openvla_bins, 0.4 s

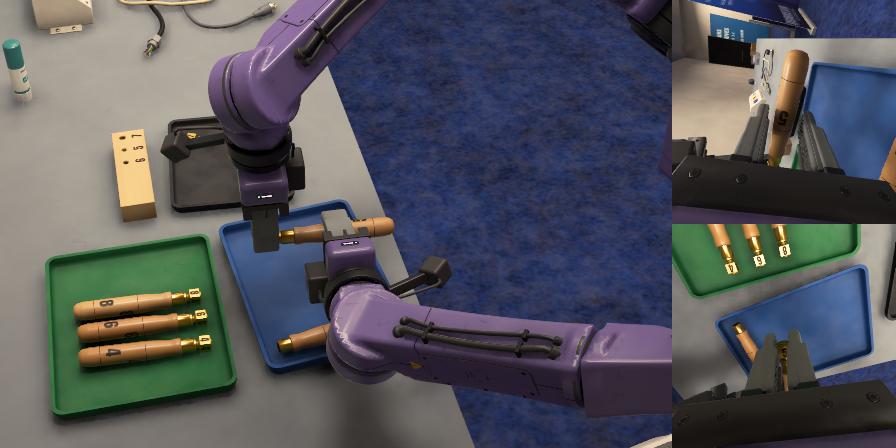R -80 12 1262, 0 69 72, -15 -71 69, 13. L 0 14 1268, -16 -46 88, 5 88 47, 34. Camera 976, -1 -74 -67

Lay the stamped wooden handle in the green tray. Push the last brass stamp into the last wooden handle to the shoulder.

122 127 134 128 167 163 0 137 143 101 84 135 124 91
